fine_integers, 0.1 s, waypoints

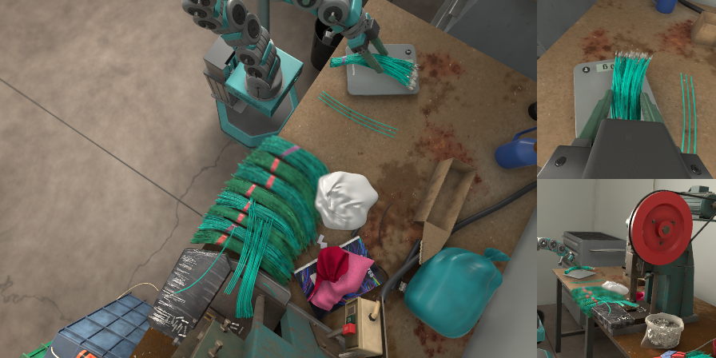R 426 53 829, 72 21 -66, 28 -96 0, 44. Camera 402 -497 1505, -9 13 -99, 84 55 0
42603,5289,82893,-27312,-3886,-12406,4418

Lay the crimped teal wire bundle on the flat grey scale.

42708,6647,80125,-27350,-3920,-12328,3471
